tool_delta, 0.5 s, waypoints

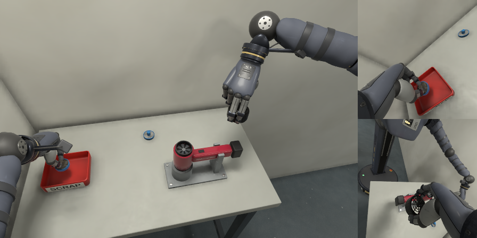R 183 444 450, 0 100 0, -47 0 -88, 50, tips 15 14 124, 24 79 125, 6 80 125, -10 43 56, -22 41 51. L -324 575 363, 0 100 0, 13 0 -99, 2, tips 17 -33 124, 18 -55 125, 6 -45 63, -10 -43 56, -22 -41 51. Base. Camera 658, 3 73 68, 100 -4 0

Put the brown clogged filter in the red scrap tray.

R499500501500500498485t502526495i499488498m501487497r500500500l500500500 L501496531501500500498t502484495i501515494m500501500r500501500l501501501 B500500500
